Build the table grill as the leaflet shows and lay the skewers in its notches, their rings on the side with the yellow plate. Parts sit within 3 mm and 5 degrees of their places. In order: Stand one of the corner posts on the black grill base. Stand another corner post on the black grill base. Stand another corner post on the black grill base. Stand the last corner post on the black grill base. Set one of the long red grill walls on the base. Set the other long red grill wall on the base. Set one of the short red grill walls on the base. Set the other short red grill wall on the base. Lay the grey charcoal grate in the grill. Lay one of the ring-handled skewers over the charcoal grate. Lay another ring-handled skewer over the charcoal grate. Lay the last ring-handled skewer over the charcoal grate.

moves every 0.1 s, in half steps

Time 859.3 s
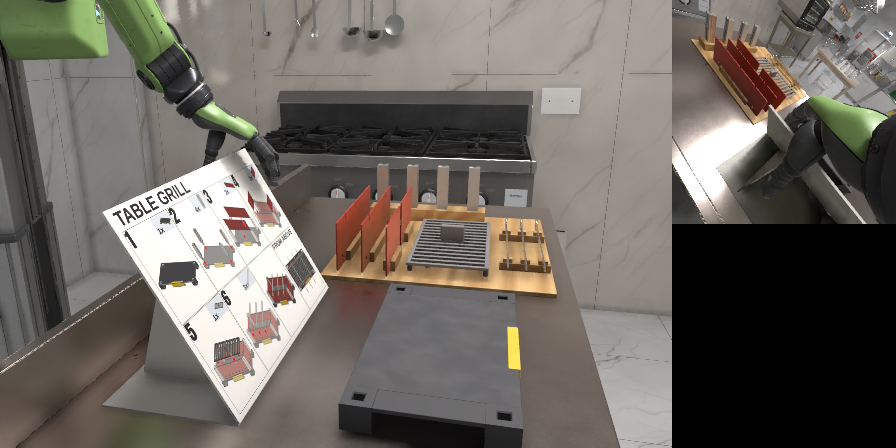C518 R459557500500600500598500518096t515488623i521606624m504606625r487607622e418453450

hold
R500488519504496499500
R501470545512490500500
R497454569519484500500
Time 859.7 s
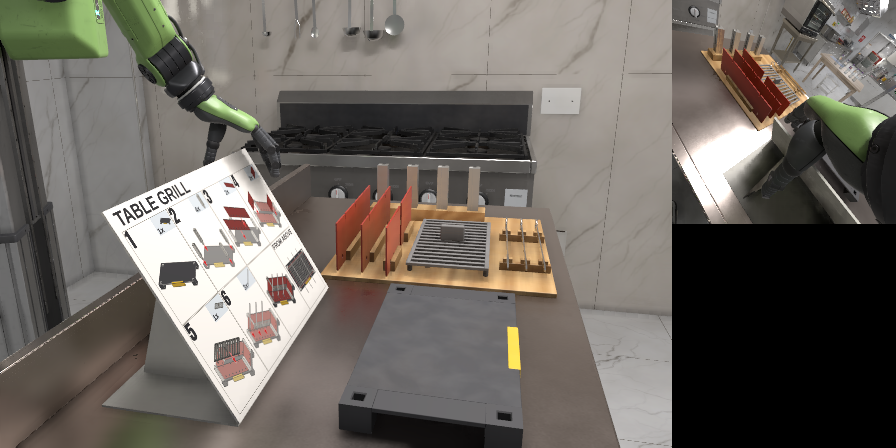C518 R459553506500600506598499522096t515488623i521606624m504606625r487607622e418451450

R491444582522478500500
R486442581520478501500
R482446571518480502500
R485460550513486501500
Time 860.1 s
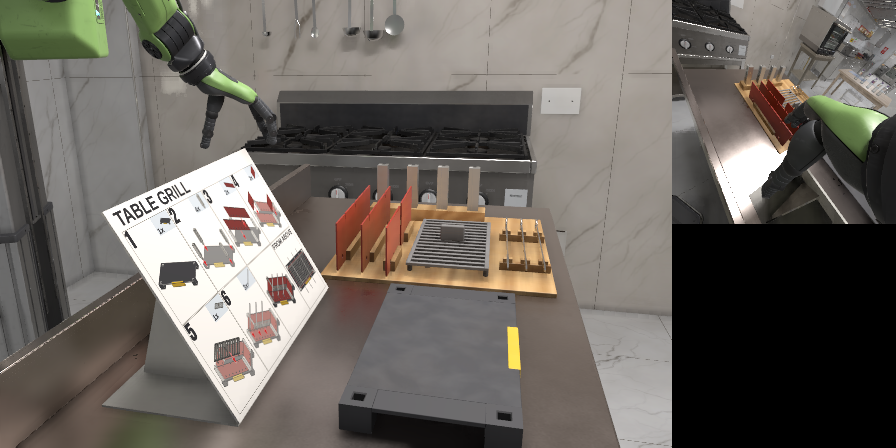C518 R456543521498598517594496535096t515488623i521606624m504606625r487607622e420444453

R492480524507492500500
hold
hold
hold
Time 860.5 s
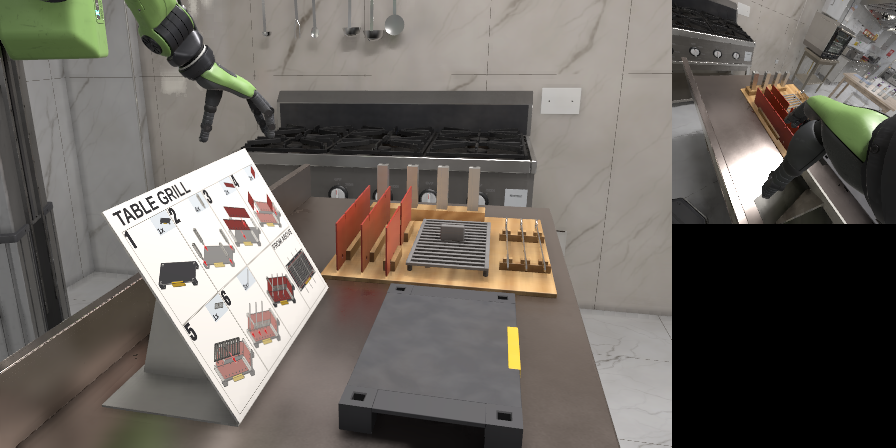C518 R455540524497598520592495538096t515488623i521606624m504606625r487607622e419443453

hold
hold
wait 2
Rr500498500
Ri501500500m501500500r500475500
